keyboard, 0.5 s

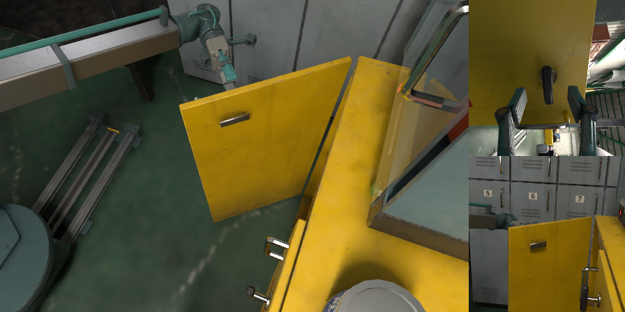R -27 664 537, 31 3 -95, -2 -100 -4, 60. Camera 1428, -3 89 46, 100 3 0

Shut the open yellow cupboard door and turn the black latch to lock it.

> d9 f1 s27 k1 x40
